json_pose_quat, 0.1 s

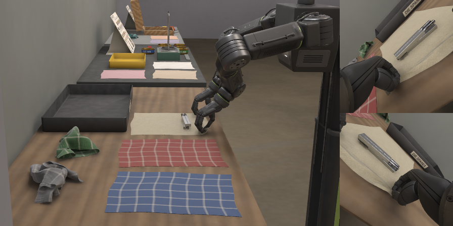R 407 -163 11, 2 0 -100, 100 0 2, 0, tips 14 38 99, 17 49 103, 3 53 103, -10 53 103, -24 55 92. L 413 39 10, 2 0 -100, -100 0 -2, 0, tips 13 -41 98, 15 -50 103, 3 -49 102, -10 -53 102, -24 -55 92. Base. Camera 617 1782 570, -4 -96 -27, -100 3 1
{"right": {"position": [0.407, -0.163, 0.011], "rotation": [0.008, 0.707, 0.707, 0.007], "gripper": 0.000, "thumb": [0.014, 0.038, 0.099], "index": [0.017, 0.049, 0.103], "middle": [0.003, 0.053, 0.103], "ring": [-0.010, 0.053, 0.103], "little": [-0.024, 0.055, 0.092]}, "left": {"position": [0.413, 0.039, 0.010], "rotation": [0.007, -0.707, 0.707, -0.004], "gripper": 0.000, "thumb": [0.013, -0.041, 0.098], "index": [0.015, -0.050, 0.103], "middle": [0.003, -0.049, 0.102], "ring": [-0.010, -0.053, 0.102], "little": [-0.024, -0.055, 0.092]}, "base": [0.000, 0.000, 0.000]}

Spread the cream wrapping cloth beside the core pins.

{"right": {"position": [0.410, -0.163, 0.009], "rotation": [0.009, 0.708, 0.707, 0.007], "gripper": 0.001, "thumb": [0.015, 0.044, 0.097], "index": [0.017, 0.043, 0.102], "middle": [0.003, 0.049, 0.103], "ring": [-0.010, 0.049, 0.103], "little": [-0.024, 0.051, 0.092]}, "left": {"position": [0.416, 0.039, 0.009], "rotation": [0.008, -0.708, 0.706, -0.005], "thumb": [0.016, -0.058, 0.089], "index": [0.016, -0.034, 0.097], "middle": [0.003, -0.046, 0.100], "ring": [-0.010, -0.049, 0.102], "little": [-0.024, -0.050, 0.092]}}
